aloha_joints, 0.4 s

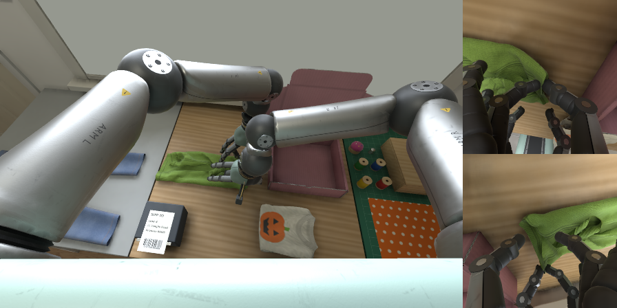R joints 78 22 -105 114 -70 -33 99, 435 -33 55, 24 11 -96, 18 97 15, 42, tips 0 -31 145, 23 102 129, 0 29 146, -23 102 130. L joints 88 -13 -122 55 -72 22 -115, 520 -44 60, -16 11 -98, -8 -99 -10, 0, tips 0 12 144, 23 -78 145, 0 -6 144, -23 -77 145. Torso joints 750. Base. Head 0 57. Camera 126 -1 703, 54 0 -84, 0 -100 0
[1.544, -0.232, -2.122, 0.965, -1.263, 0.391, -2.001, 0.00, 0.000, 0.012, 0.144, 0.023, -0.078, 0.145, 0.000, -0.006, 0.144, -0.023, -0.077, 0.145, 1.354, 0.392, -1.827, 1.989, -1.214, -0.567, 1.729, 0.33, 0.000, -0.031, 0.145, 0.023, 0.102, 0.129, 0.000, 0.029, 0.146, -0.023, 0.102, 0.130, 0.750, 0.000, 0.000, 0.000, -0.001, 0.999]

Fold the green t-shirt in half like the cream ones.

[1.544, -0.231, -2.122, 0.965, -1.263, 0.391, -2.001, 0.00, 0.000, 0.006, 0.142, 0.023, -0.078, 0.145, 0.000, -0.002, 0.142, -0.023, -0.077, 0.146, 1.353, 0.374, -1.835, 1.969, -1.246, -0.562, 1.764, 0.35, 0.000, -0.032, 0.145, 0.023, 0.102, 0.129, 0.000, 0.030, 0.146, -0.023, 0.102, 0.129, 0.750, 0.000, 0.000, 0.000, -0.002, 0.999]
